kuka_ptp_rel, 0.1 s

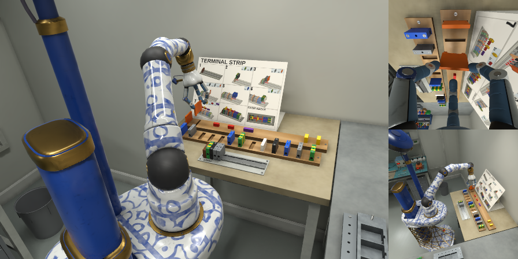R joints -57 49 -27 58 6 80 47, 510 352 129, 9 -23 -97, 98 -16 13, 49, tips 0 -37 147, 30 24 146, -18 11 143. Torso joints 480. Base. Camera -259 -495 675, 56 65 -51, 72 -68 -9

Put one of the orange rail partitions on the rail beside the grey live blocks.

PTP_REL {A1 -0.64, A2 -3.66, A3 -0.55, A4 4.23, A5 -0.98, A6 -0.82, A7 -0.77}
GRIP(34.2)
